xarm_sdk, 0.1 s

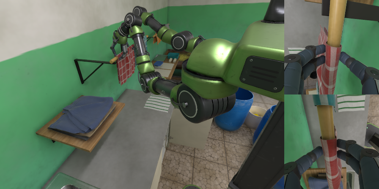R 836 -60 1537, 4 3 -100, -86 -50 -5, 21, tips 0 -23 146, 12 15 148, -12 15 147. L 734 117 1535, 21 12 -97, 84 49 24, 20, tips 0 20 145, 12 -18 147, -12 -16 148. Base. Camera -73 567 1838, 66 -51 -56, -64 -77 -5
right.set_servo_cartesian([835.6, -60.5, 1536.5, -177.2, 0.0, -59.7])
right.set_gripper_position(143)
right.move_thumb(0.0, -23.1, 145.8)
right.move_index(11.5, 15.3, 147.5)
right.move_middle(-11.5, 15.1, 147.5)
left.set_servo_cartesian([733.5, 117.0, 1534.9, 166.2, 0.1, 120.1])
left.set_gripper_position(137)
left.move_thumb(0.0, 20.4, 145.3)
left.move_index(11.5, -17.6, 147.3)
left.move_middle(-11.5, -16.4, 147.7)
base.move(0.0, 0.0, 0.0)

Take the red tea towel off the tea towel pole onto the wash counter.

right.set_servo_cartesian([837.2, -60.0, 1537.5, -177.1, 0.0, -59.7])
right.set_gripper_position(43)
right.move_thumb(0.0, -9.1, 141.2)
right.move_index(11.5, 3.3, 142.9)
right.move_middle(-11.5, 3.1, 142.9)
left.set_servo_cartesian([734.7, 117.7, 1537.1, 166.0, 0.2, 120.1])
left.set_gripper_position(36)
left.move_thumb(0.0, 8.5, 141.4)
left.move_index(11.5, -5.5, 143.6)
left.move_middle(-11.5, -4.9, 143.4)
